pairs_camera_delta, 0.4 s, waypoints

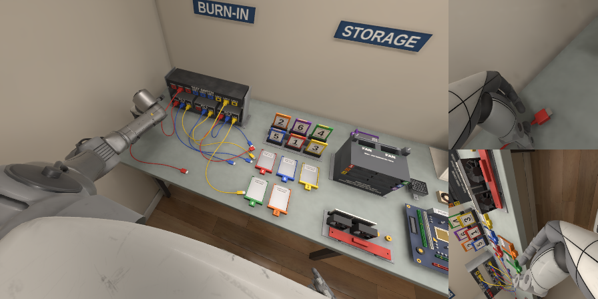R 275 376 551, -43 -87 23, 22 14 96, 9, tips 16 33 135, 16 68 135, 7 47 80, -11 44 71. L -410 -150 988, 0 57 82, 81 48 -33, 7, tips 17 -34 123, 19 -68 124, 7 -47 80, -11 -44 72. Base. Head 22 55. Camera 756, 0 -57 -82

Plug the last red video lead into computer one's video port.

R: position x=+0 y=+0 z=+0 grip=+1 thumb thumb_x=+0 thumb_y=+0 thumb_z=-1 index index_x=+0 index_y=+0 index_z=+0 middle middle_x=+0 middle_y=+0 middle_z=-1 ring ring_x=+0 ring_y=+0 ring_z=+0 | L: position x=-1 y=+10 z=+14 thumb thumb_x=+0 thumb_y=+0 thumb_z=+0 index index_x=+0 index_y=+0 index_z=+0 middle middle_x=+0 middle_y=+0 middle_z=+0 ring ring_x=+0 ring_y=+0 ring_z=+0 | base forward=+0 left=+0 turn_left=+0.0
